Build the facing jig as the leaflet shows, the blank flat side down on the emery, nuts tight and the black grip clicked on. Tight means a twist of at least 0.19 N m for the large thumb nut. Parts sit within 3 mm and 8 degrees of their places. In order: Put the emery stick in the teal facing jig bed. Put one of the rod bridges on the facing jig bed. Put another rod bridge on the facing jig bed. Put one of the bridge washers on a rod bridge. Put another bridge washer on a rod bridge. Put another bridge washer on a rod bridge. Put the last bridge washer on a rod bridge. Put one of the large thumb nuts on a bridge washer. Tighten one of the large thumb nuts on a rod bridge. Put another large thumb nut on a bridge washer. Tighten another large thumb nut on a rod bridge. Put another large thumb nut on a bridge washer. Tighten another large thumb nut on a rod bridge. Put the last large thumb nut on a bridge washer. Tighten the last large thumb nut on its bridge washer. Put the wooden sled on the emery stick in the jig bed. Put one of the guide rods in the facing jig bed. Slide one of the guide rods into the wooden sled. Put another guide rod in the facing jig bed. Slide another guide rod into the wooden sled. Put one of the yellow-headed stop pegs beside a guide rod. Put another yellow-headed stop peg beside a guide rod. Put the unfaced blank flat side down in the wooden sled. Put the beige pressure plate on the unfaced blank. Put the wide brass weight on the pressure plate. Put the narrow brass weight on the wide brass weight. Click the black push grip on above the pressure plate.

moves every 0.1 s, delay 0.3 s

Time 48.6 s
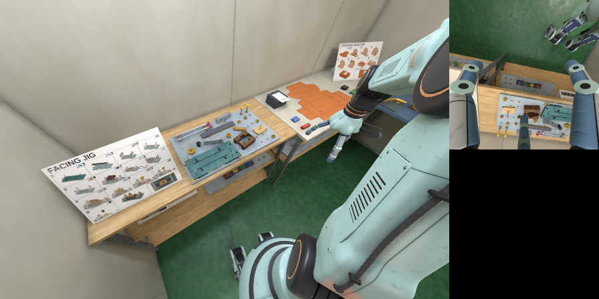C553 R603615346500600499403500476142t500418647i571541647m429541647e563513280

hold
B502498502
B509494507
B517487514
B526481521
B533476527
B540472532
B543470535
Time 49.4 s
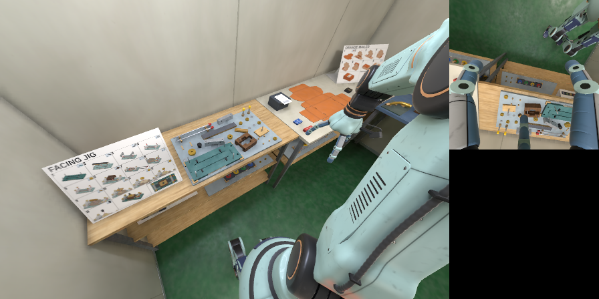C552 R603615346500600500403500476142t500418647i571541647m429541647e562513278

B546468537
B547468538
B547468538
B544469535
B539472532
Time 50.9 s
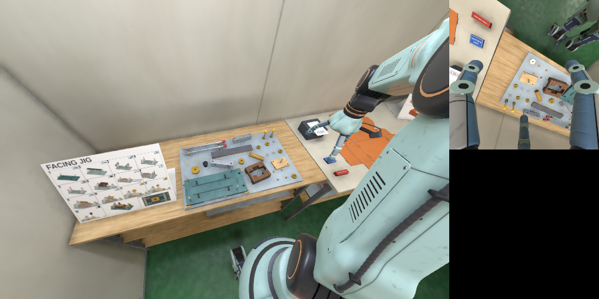C553 R603615346500600499403500476142t500418647i571541647m429541647e563513280

R488506505500506500500t500512500i490494500m510494500
R477512510500510500500t500511500i491495500m509495500
R468517514500515500500t500507499i491495499m509495499
R463519516500518500500t500506500i491495500m509495500
R461520517500519500500t500505500i491495500m509495500
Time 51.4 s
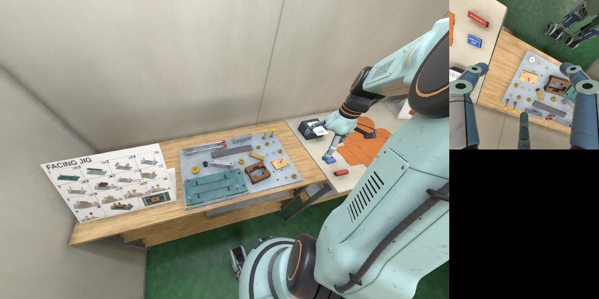C553 R598618348500600499401500484125t500430647i561535647m439535647e562514281

R460521517500520500500t500506500i490494500m510494500
R460521518500520500500t500507500i490494500m510494500
R460520518500519501500t500508500i490494500m510494500
R460520517500519501500t500508500i491495500m509495500
R459521517500520500500t500508500i496498500m504498500
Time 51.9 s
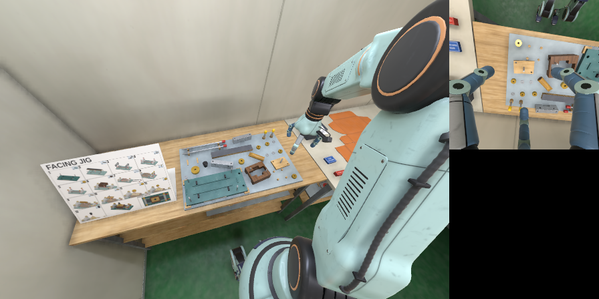C553 R576629357501600498402501521097t500439647i547527647m453527647e557517289

R459521517500520500500t500508500i496498500m504498500
R459521518500520500500t500508500
R460521518500520500500t500501500i495497499m505497499
R460521517500520500500t500511498i483490496m517490496
R460521517501520500500t500504499i496497499m504497499
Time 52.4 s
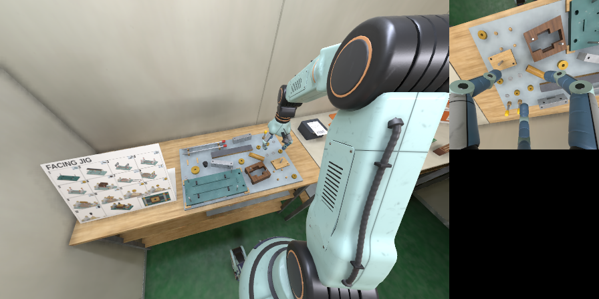C553 R554640366501600497416503555077t500452647i539523647m461523647e550524300

R460520518501519500500t500502500i504502501m496502501
R460521518500519500500
R460521518500520500500
R460521517500520500500
R461521516501519500500
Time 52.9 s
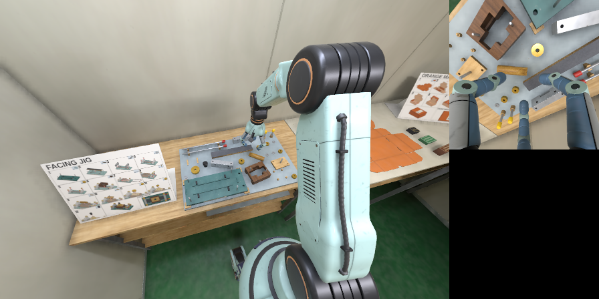C553 R532652376502600496442504581068t500456646i536520647m464520647e541534312

R464522515501518500500
R473522512500513501500
R482522508500508501500
R491517504501505500500
R498510501
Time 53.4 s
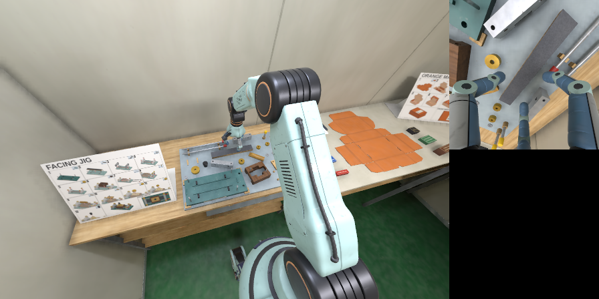C553 R513664384501600495472505596071t500456646i538522647m462522647e531548321

hold
R501502500
hold
hold
hold
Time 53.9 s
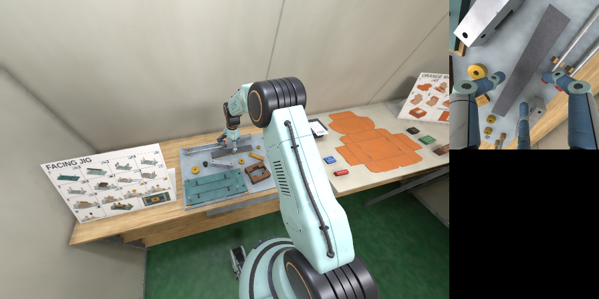C553 R510669385501600496476504597072t500456646i538522647m462522647e529552323

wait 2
R499501499
R498502498
R497504497500499501500
R497507497
R498510497
R499511498
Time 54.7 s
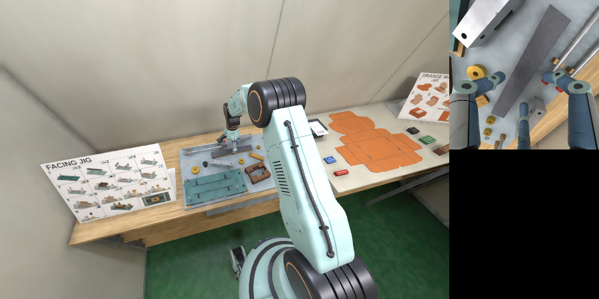C553 R509670384501600496475504597072t500456646i538522647m462522647e529552323

R499509499
R500506500
R500503500
hold
hold
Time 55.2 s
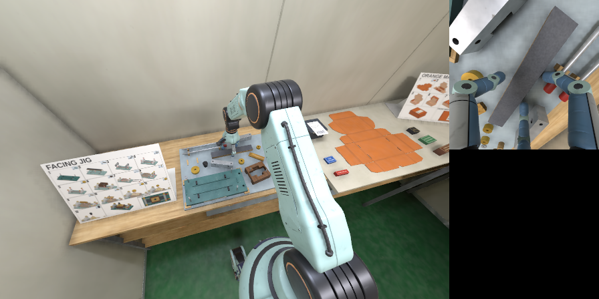C553 R509675383500600496475504597072t500456646i538522647m462522647e528554324

hold
Rt500504501i497498501m503498501
Rt500503502i497499501m503499501
Rt500503502i497499501m503499501
Rt500503502i497499501m503499501
Rt500503501i497498501m503498501
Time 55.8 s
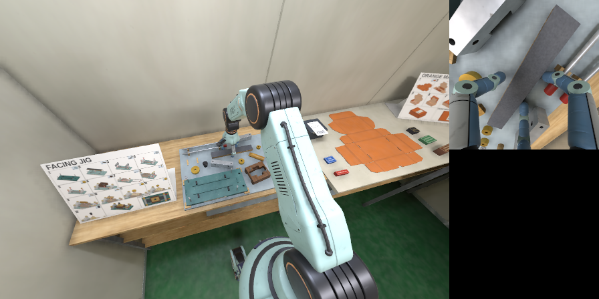C553 R509675383500600496475504597067t500458647i536521648m464521648e528555324

Rt500503501
Rt500504501i498498501m502498501
Ri497498501m502498501
Rt500504501m502498501
Rt500504501m502498501
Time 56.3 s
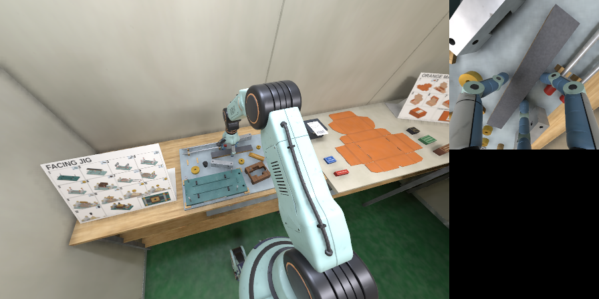C553 R509675383500600496475504597060t500463650i533519649m467519649e528555324

Rt500505501i497498501m503498501
Rt500505501
R500499500t500506500i498498501
R500496500t500508499i498497501m502497501
R500491500i499496501
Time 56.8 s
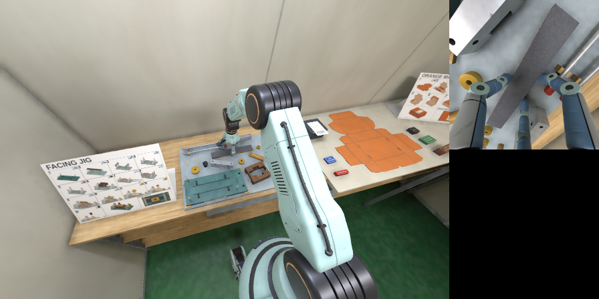C553 R509675383500600496475504597054t500467652i530518650m469518651e528554324

R499482498i499495501
R497475493i498493500m502495500
R491473482
R486476472
R482479463
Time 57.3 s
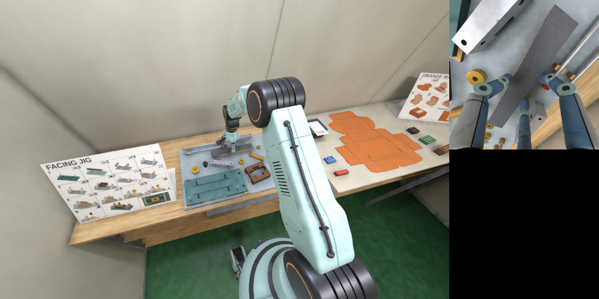C553 R508666381500600496475504597052t500468652i530518652m470519652e529549321

R479482456
R478485453
R478487453
R478490454
R477493453
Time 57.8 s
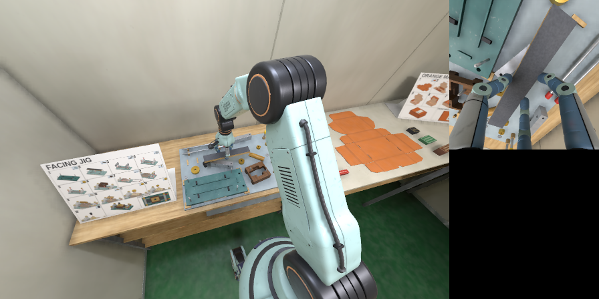C553 R499657361500600497475503597052t500468652i530517652m470519652e525534307

R478500454
R479508457
R482519465
R487526473499501500500
R492523482
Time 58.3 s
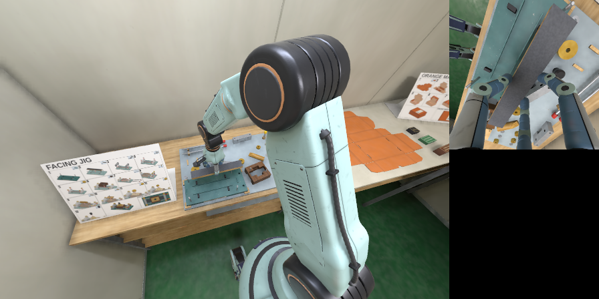C553 R487656336501600497475503597052t500468652i530517652m470519652e521526295

R495515490
R498507496
hold
hold
R500500500
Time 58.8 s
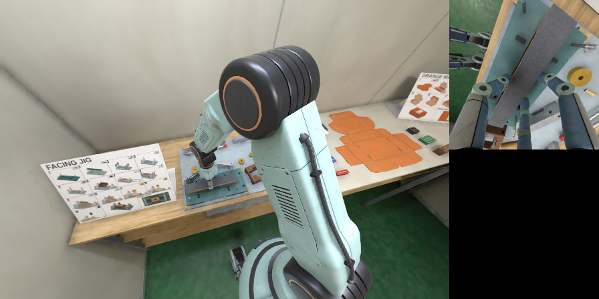C553 R483665328501600496476504597052t500468652i530517652m470519652e515530296

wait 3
R500501500498500501500
R501502501496500501500
R501504501495500501500
R501505502495501501500
R501505501496501501500
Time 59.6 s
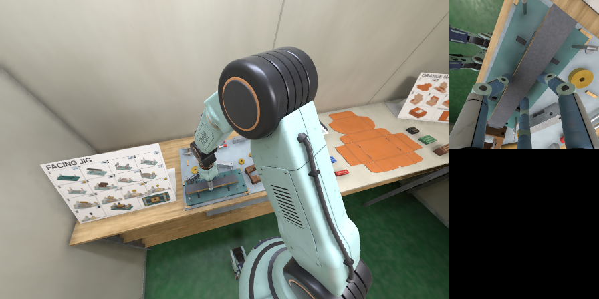C553 R483666327500600493476507597052t500468652i530517652m470519652e515531297

R501504501497500501500
R501502502
R502502502500500500500
R502501501502500500500
R501500501503500500500
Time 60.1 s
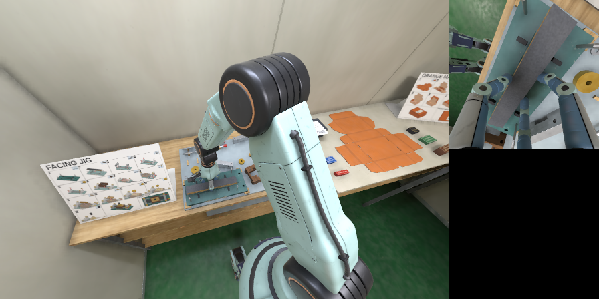C553 R483668328498599487476513596052t500468652i530517652m470519652e515533300

R501500500505500501500
R502500499506500502500
R501500499505500501500
R500501499504500500500
R500502499503500499500
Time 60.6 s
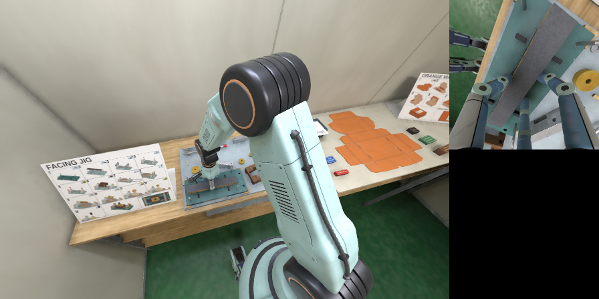C553 R484669328497600493477506597052t500467652i531517652m471518652e515532299

R500502499
R500502500501500499500
Rm501497499
R500502500500499499500m500497500
hold
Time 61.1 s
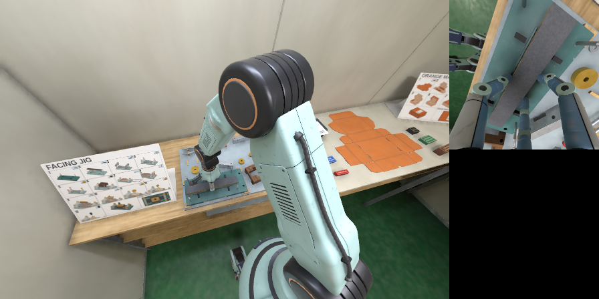C553 R483669328497600498477501597052t500467652i530517652m471518652e515531298

hold
Rt500506499i498496500m501498500
Rt500502500i499499500m500499500
Rt500499500i501501500m499501500
Rt500497499i503502499m497502499
Rt500495499i505502499m495503499
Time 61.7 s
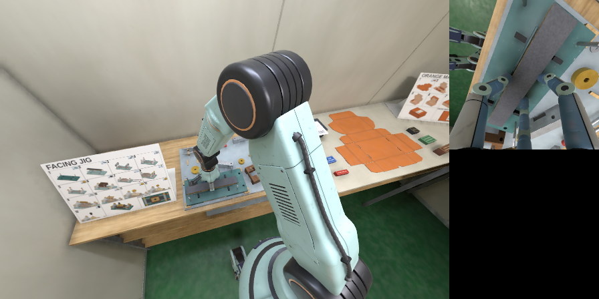C553 R483670328499600499476501597052t500467652i530517653m471518652e514531298

Rt500492495i506503496m491505496
Rt500489495i509505495m488506495
Rt500494496i505503496m494503496
Rt500499498i502502497m498500498
Ri499500499m502498500
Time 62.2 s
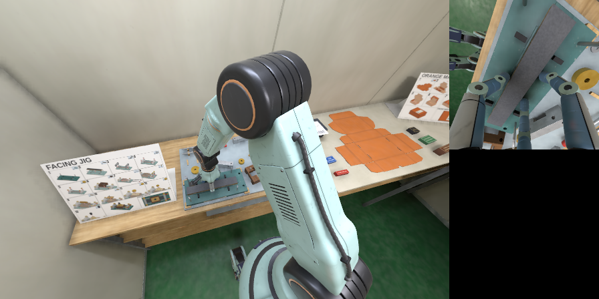C553 R483670328499600498476501597064t500460649i535519650m466521649e514532298

Rt500502500i498499499
Rm502499500
Rt500501500
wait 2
R500496500t500505500i496498500m504498500
R501492501500501500500
R504489507500503500500i496498500m504498500
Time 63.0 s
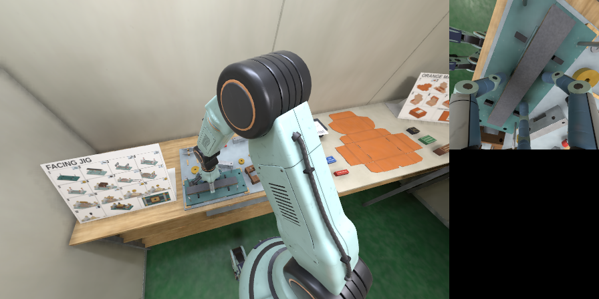C553 R483670328499600498476501597069t500458647i537521646m463521647e514532298

R507487516500506500500t500503499i496498499m504497499
R512488528500510499500t500501500i499500500m501500500
R516492538500513499500t500504499i495497499m505497499
R519496542501514499500t500500501i500500501m500500501
R519498543501514499500
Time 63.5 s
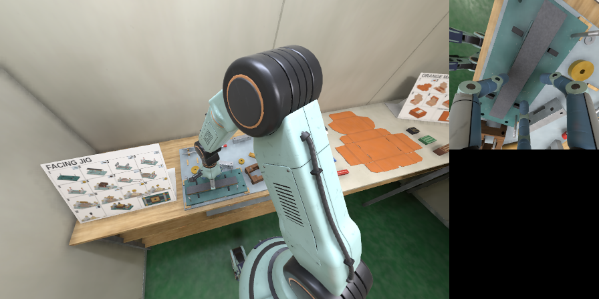C553 R486665333499600498483501598058t500463646i532519646m468518646e518530298

R517500538501513500500
R514504532501511500500t500499500m499501500
R509504521501508499500
R504504510
R501502504501501500500
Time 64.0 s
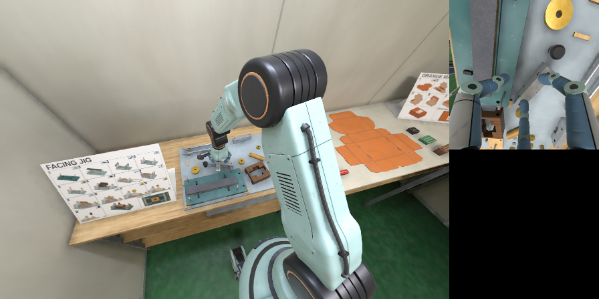C553 R495663354499600499508501600057t500463647i532518647m468518647e523535307

hold
R500501500
hold
hold
hold
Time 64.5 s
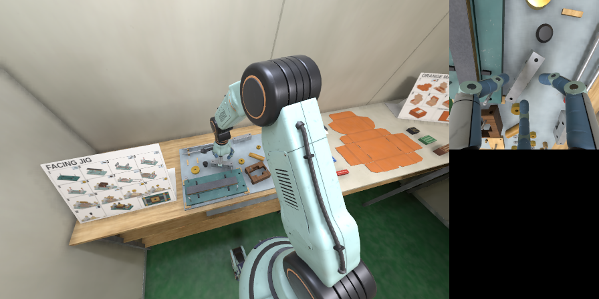C553 R497665359500600500513500599058t500463647i532518647m468519647e523536308

hold
R500502500
R500506500
R500511500
R500514500
R500512500
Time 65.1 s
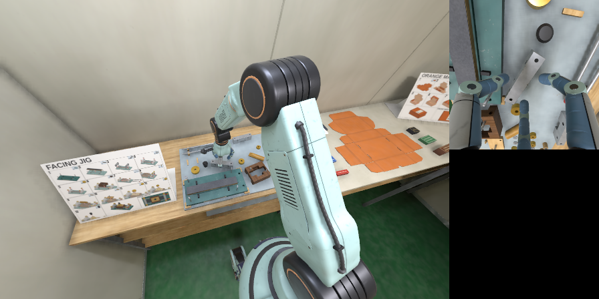C553 R497666359500600500513500599058t500463647i532518647m468519647e523537309

R500509500
hold
hold
hold
Rt500509502i495497502m505497502
